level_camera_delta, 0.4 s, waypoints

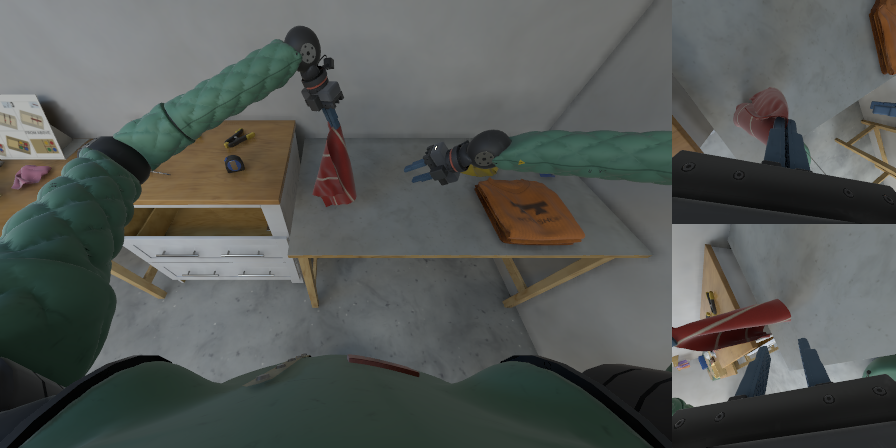R 237 466 543, -59 70 40, 67 70 -24, 36. L -4 373 668, 37 93 6, 73 -25 -63, 2. Base. Head 0 53. Camera 1553, 0 80 60, 100 0 0

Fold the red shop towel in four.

R500500500500500500500 L496475517495474509498 B500500500 E500500
